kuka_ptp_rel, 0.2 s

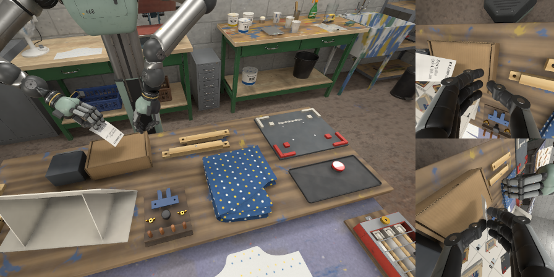R joints 39 52 -55 109 -43 -7 54, 544 -87 197, 33 69 -64, 24 60 77, 0, tips 0 -4 143, 23 13 147, 0 10 143, -23 13 147. L joints 90 32 -112 89 -51 11 59, 566 93 164, 1 -34 -94, 0 94 -34, 6, tips 0 12 145, 23 -10 147, 0 -11 146, -23 -11 147. Torso joints 920. Base. Camera 1235 211 717, -69 15 -71, 23 97 -1

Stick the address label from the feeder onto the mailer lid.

R: PTP_REL {A1 8.65, A2 -8.36, A3 -3.52, A4 -12.08, A5 -9.71, A6 8.39, A7 -8.02}
R: GRIP(0.5)
L: PTP_REL {A1 0.02, A2 0.07, A3 0.01, A4 0.14, A5 0.00, A6 -0.07, A7 0.05}
L: GRIP(6.2)
